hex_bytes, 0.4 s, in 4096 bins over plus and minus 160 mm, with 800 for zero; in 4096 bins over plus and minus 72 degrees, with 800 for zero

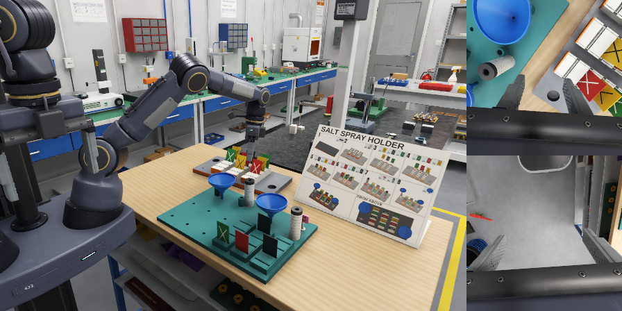R -281 220 431, 0 100 0, 65 0 76, 110. L 64 445 1056, -10 98 -14, 12 15 98, 55. Base. Camera 601, 0 39 92, 100 0 0

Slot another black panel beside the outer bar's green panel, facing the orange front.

8008008008008008000006943848A27F37FFC50801800800800
